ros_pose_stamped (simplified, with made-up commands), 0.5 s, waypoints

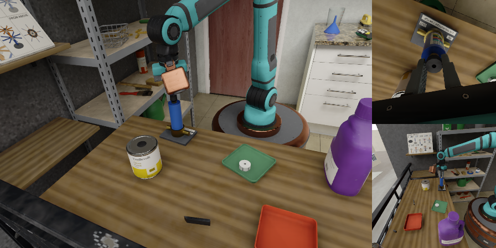R 604 -298 175, 0 0 -100, -44 90 0, 25. Camera 1254 -1 542, -76 -31 -57, -31 95 -9
pose: {position: {x: 0.6041, y: -0.2979, z: 0.1755}, orientation: {x: -0.227, y: 0.974, z: 0.001, w: 0.000}}
gripper: {position: 0.0251}

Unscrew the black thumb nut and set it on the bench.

pose: {position: {x: 0.6046, y: -0.2973, z: 0.1742}, orientation: {x: -0.775, y: 0.632, z: 0.002, w: 0.000}}
gripper: {position: 0.0192}
